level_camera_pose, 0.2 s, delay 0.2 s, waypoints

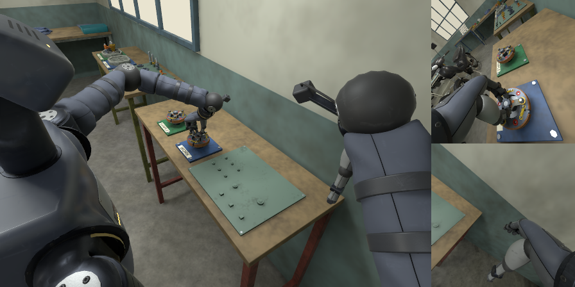R 249 317 304, 0 100 0, 83 0 56, 96, tips 15 -12 123, 21 106 124, 4 106 125, -13 107 122, -28 104 102. L -81 592 880, -2 100 2, 74 3 -67, 18, tips 15 -28 124, 24 -62 126, 6 -62 125, -10 -40 61, -21 -40 55. Base. Camera 672, 0 60 80, 100 0 0
R562579326500600500583500556096t500500500i500500500m500500500r500500500l500500500 L480648470498600502574503433018t500500500i500500500m500500500r500500500l500500500 B500500500

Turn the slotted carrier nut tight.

L480648470500600503493503400003t501483495i498511496m500508497r500499496l500500497
